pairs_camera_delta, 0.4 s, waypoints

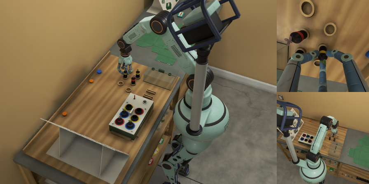R -88 -138 2040, -2 69 73, -79 -46 41, 21, tips 0 -18 146, 16 9 146, -16 9 146. Base. Camera 2313, 2 -69 -72

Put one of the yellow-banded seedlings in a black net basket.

position x=+0 y=-11 z=-12 grip=-15 thumb thumb_x=+0 thumb_y=+9 thumb_z=-4 index index_x=-12 index_y=-7 index_z=-6 middle middle_x=+12 middle_y=-7 middle_z=-6 | base forward=+0 left=+0 turn_left=+0.0
